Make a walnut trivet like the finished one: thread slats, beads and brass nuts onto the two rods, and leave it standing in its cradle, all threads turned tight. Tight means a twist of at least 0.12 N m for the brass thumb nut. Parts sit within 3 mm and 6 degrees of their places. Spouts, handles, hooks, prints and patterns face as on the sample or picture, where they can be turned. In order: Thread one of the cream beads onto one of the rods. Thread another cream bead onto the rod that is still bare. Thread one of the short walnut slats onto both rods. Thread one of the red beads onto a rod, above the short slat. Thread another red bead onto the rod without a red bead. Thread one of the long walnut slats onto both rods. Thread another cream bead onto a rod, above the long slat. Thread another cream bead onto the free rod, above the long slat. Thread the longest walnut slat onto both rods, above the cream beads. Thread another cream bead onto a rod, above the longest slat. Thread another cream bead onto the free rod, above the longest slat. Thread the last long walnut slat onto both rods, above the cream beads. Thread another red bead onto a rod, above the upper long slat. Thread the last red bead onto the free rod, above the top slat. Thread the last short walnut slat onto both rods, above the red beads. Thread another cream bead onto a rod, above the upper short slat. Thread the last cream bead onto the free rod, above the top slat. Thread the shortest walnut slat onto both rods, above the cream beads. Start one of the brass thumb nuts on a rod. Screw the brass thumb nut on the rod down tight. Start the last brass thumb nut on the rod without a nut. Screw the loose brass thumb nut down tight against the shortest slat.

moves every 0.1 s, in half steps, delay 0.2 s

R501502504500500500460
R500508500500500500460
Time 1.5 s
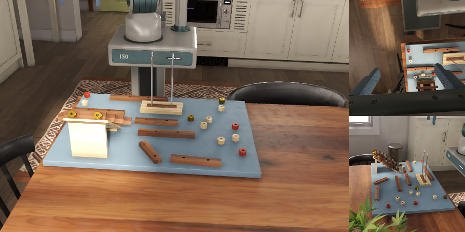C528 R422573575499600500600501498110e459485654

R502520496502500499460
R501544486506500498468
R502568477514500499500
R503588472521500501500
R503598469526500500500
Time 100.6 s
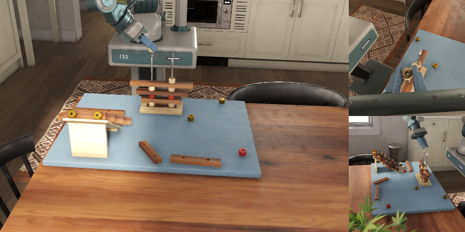C528 R486601546563571533547499412020e482499586

R500544503e510534453
R500560503e513544443
R500576503e511554434
R500582503e507558432
R500574503e502556439
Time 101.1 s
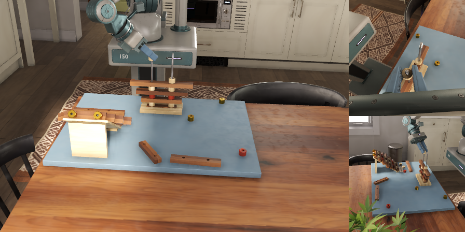C528 R486610546563571533547499412020e483503580

R500558500e502548452
R501538502e502536465
R500524503e501528473
R500512503
hold
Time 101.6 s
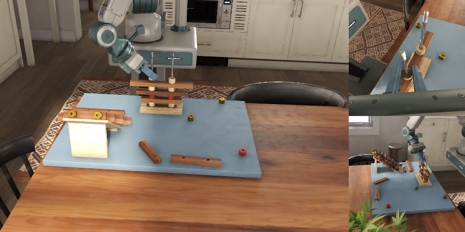C528 R486627546563570533547499412020e484513569

R500502503
hold
hold
R500502503500500500518
hold
hold
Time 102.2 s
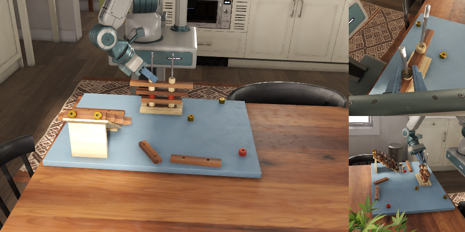C528 R486628546563571533547499412023e484514568

hold
R494496499
R487488497
R470480491500502500500
R449472485500506500500
R427478480500512500500
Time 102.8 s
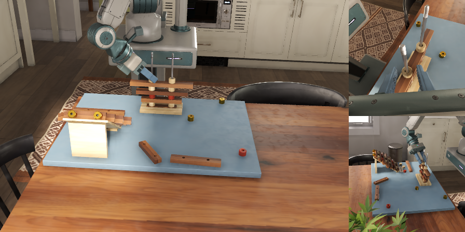C528 R485626546563570533547499412038e484513569

R410498481500518500500
R404522483500524500500e445544457
R405542485500530500500e442556452
R409552484500532500500e437564451
R412560484498532501500e432568455
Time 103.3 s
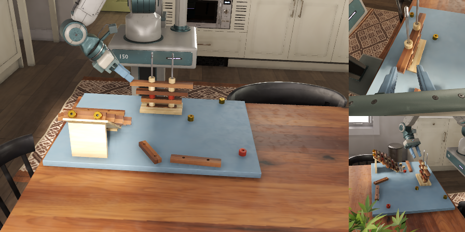C528 R464626540567570524534500406038e473515565

R416562483498532501500e431568460
R420560485498532501500e434568466
R427552487500528500500
R437540489500524500500
R454526494498518501500
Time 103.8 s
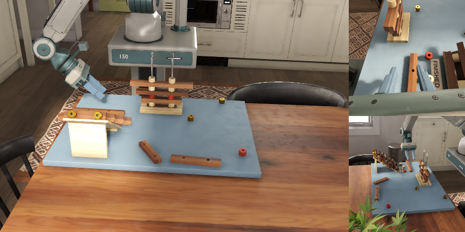C528 R443640536571570504506499400038e457529557

R470514498498512501500
R484508500
R493504501500502500500
hold
hold
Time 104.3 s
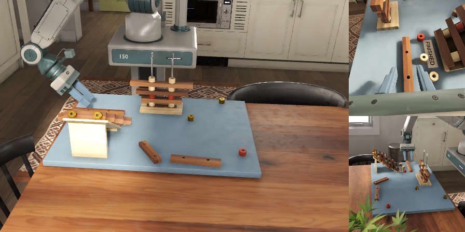C528 R434645534571570496495499400038e448535555

hold
hold
hold
R501502502
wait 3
R501510502
R501522502
R500534503
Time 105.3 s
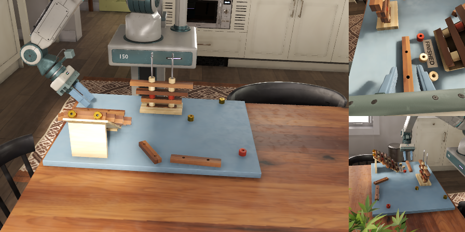C528 R434645534571570496495499400038e447536555

R498540501498502501500
R500534503
R500522503
R500512503500500500500
hold
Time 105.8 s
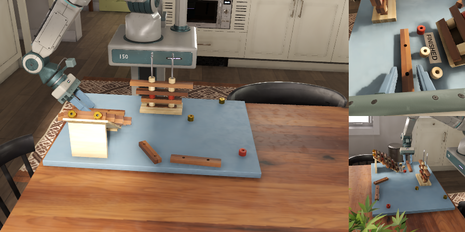C528 R434653534571571495494499400038e445541553

hold
R501500502500500500462
hold
hold
hold
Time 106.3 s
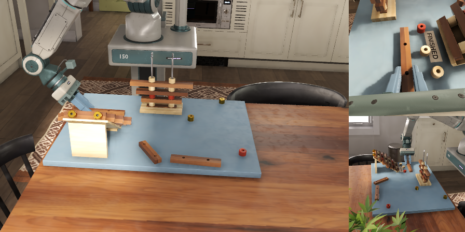C528 R434654534571570495494499400021e445542553

R500498503
R505488503e512502496
R517474505e523488499
R541454506e541466506
R561436505
R573422507500498500500
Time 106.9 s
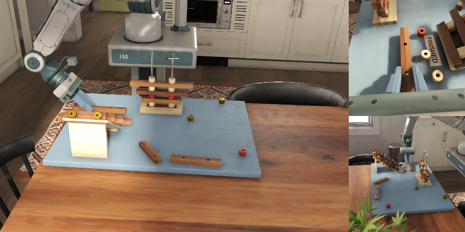C528 R436650534571571495494499400021e447540553

R576414508
R573410507
R572408509e562430547
R570406510
R571406511
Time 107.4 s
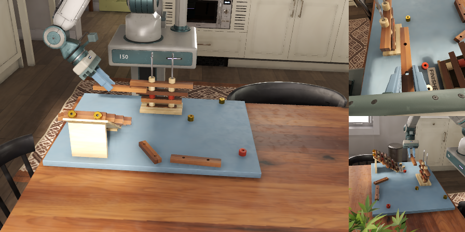C528 R454629535570571496495499400021e461520562

R570410513500498500500
R567414515
R560428516
R548442515
R534462513500498497500
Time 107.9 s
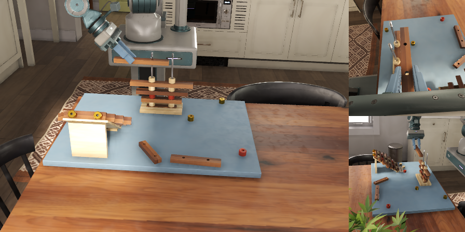C528 R472606538570571496495499400021e474500583

R522478508
R509492505
hold
hold
hold
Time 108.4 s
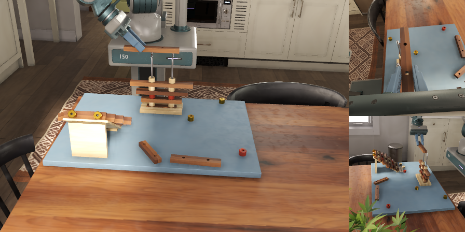C528 R478599540571570496496499400021e476494594

R512502508
R524502517
R536502525e518498506
R537500526e519498508
R531504522e514502499
R516508513e510506484
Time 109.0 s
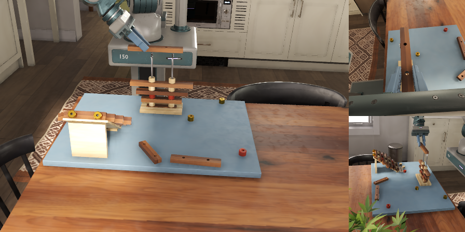C528 R482599542571570496496499400021e477493596

R505512506
R503514503
R501514502
R500512503
hold
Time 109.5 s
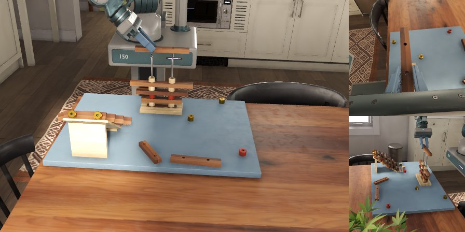C528 R486601545571570496496499400021e478492598

R500504503
hold
hold
hold
R500514503
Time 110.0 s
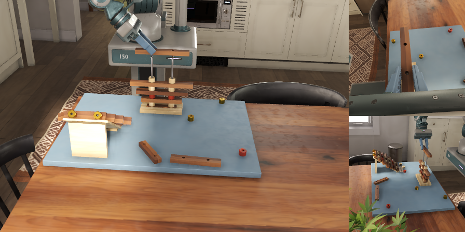C528 R486603545571570496496499400021e478493596

R500532503498500501500
R500558503
R500576503
R498578501
R498566501
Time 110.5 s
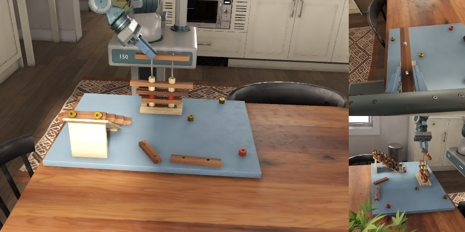C528 R486609545571571496496498400021e479496591

R500546503
R501528504
R500514503
hold
hold
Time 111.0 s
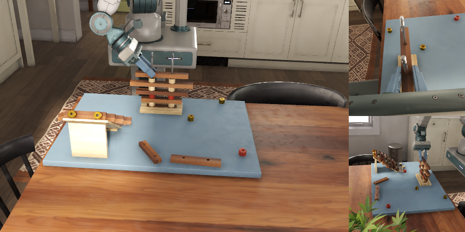C528 R486623545571571496496499400021e480504578

hold
R500500503500500500517
hold
hold
hold
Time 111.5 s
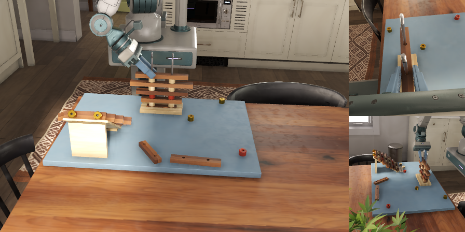C528 R486624545571571496496499400036e480505577

R498500501
R491492502
R478480502
R463460499
R452444492e490488513
R458442477
